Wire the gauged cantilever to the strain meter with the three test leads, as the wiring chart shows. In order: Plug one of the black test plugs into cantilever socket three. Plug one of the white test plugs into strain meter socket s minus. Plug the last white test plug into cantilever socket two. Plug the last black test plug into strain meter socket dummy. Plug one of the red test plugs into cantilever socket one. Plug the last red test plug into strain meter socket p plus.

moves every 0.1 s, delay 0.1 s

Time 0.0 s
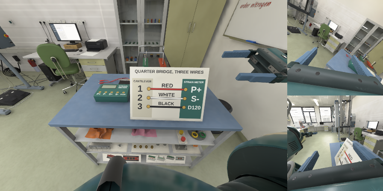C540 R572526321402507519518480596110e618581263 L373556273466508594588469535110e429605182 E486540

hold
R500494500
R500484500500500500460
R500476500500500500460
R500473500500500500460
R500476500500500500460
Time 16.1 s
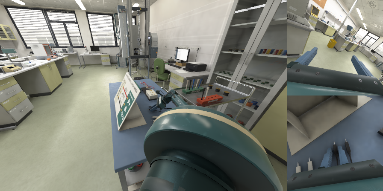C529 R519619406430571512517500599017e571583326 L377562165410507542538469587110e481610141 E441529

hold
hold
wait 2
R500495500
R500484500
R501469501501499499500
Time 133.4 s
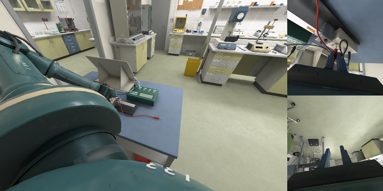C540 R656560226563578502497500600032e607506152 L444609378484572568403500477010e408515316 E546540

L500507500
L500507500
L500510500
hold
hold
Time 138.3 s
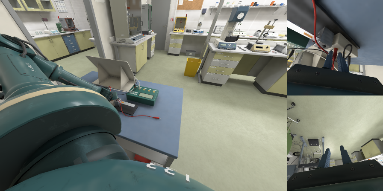C540 R656560226563578502497500600032e607506152 L444613377484572568403501477021e408518318 E546540

hold
L500501500
L501497496
L503490489
L505480482
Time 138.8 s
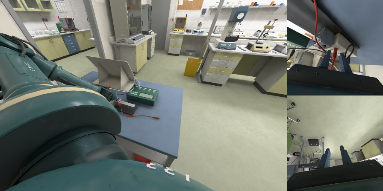C540 R656560226563578501497500600032e607506152 L444612376484572568403501477028e408517317 E546540

L508473477499499499500
L511475478496496496500
L514485484492493492500
L515493489490491489500
L517496491489490488500
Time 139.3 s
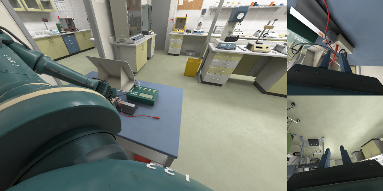C540 R656560226563578502497500600032e607506152 L450602366486578561405506469028e407509311 E546540

L519497491489490488504
L520499491488490488500
L521500492488490488500
L523501492489490488500
L525502492489490487500
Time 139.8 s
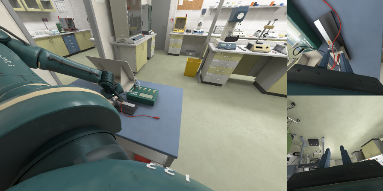C540 R656560226563578501497500600032e607506152 L460601362494591541415518450032e407509311 E546540

L525502492488491487500
L526502492488491487500
L526503492489491487500
L527504493489491487500
L527504493489491488500
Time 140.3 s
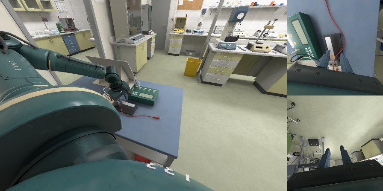C540 R656560226563578502497500600032e607506152 L474602357511597522431523432032e407515315 E546540

L527505493488491488500
L527505493488491487500
L527506494489491487500
L526506494489491487500
L526506494489491487500
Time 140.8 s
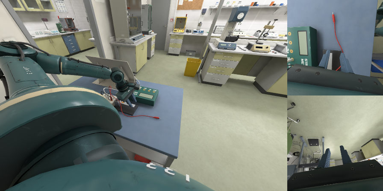C540 R656560226563578502497500600032e607506152 L488605354531595505449521417032e409523320 E546540

L525506495489491487500
L524507495489492487500
L523508495489492487500
L522508495489491487500
L520508496488491487500
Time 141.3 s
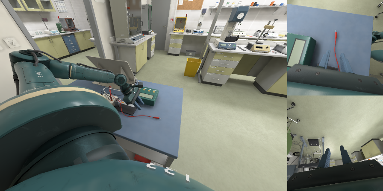C540 R656560226563578502497500600032e607506152 L501609351553585493467512406032e411529324 E546540

L519509497489492488500
L518510498491493489500
L516512497493495492500
L513514497496497495500
L510512498
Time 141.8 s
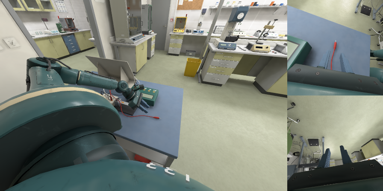C540 R656560226563578502497500600032e607506152 L510614349569571487481500402032e414536328 E546540

L506508499
L503504500500500500500
L500502500
hold
hold
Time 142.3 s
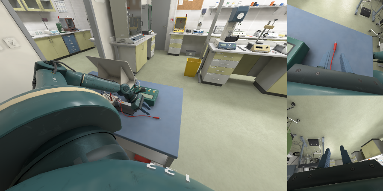C540 R656560226563578502497500600032e607506152 L513617349570571487481500402032e416540329 E546540

L500500500
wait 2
L510504498
L519509496
L523514495500499500500
L521517496
L516519497
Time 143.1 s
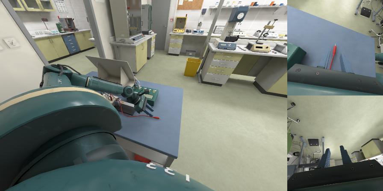C540 R656560226563578502497500600032e607506152 L519621347570571487482500402032e419545332 E546540

L511518498
L506514498
L503510499
L501507500
L501505500
